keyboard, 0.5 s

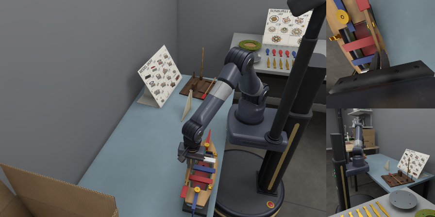R 87 891 664, 0 100 0, -96 0 29, 7. Base. Camera 1788, -3 64 77, 100 4 0

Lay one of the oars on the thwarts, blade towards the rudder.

> f6 x7
